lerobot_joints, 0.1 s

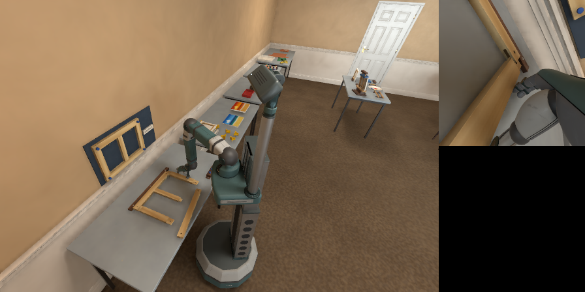R joints 49 74 111 -47 -26, 369 -357 21, -11 -27 -96, 88 -48 3, 96, tips 15 -12 123, 21 105 124, 4 106 125. Torso joints 786. Base. Camera 206 870 1268, -8 -79 -61, -100 7 4
{"j1.pos": 48.9, "j2.pos": 73.9, "j3.pos": 110.8, "j4.pos": -46.5, "j5.pos": -26.0, "grip.pos": 100, "thumb_x.pos": 15.2, "thumb_y.pos": -12.3, "thumb_z.pos": 123.0, "index_x.pos": 20.7, "index_y.pos": 105.2, "index_z.pos": 124.1, "middle_x.pos": 4.0, "middle_y.pos": 106.0, "middle_z.pos": 125.4, "t1.pos": 786.3, "forward.pos": 0.0, "left.pos": 0.0, "turn_left.pos": 0.0}

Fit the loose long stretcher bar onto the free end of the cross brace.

{"j1.pos": 47.1, "j2.pos": 73.7, "j3.pos": 111.6, "j4.pos": -46.7, "j5.pos": -23.3, "grip.pos": 100, "thumb_x.pos": 14.9, "thumb_y.pos": -12.3, "thumb_z.pos": 122.6, "index_x.pos": 20.8, "index_y.pos": 105.3, "index_z.pos": 124.0, "middle_x.pos": 4.0, "middle_y.pos": 105.4, "middle_z.pos": 125.4, "t1.pos": 786.3, "forward.pos": 0.0, "left.pos": 0.0, "turn_left.pos": 0.0}
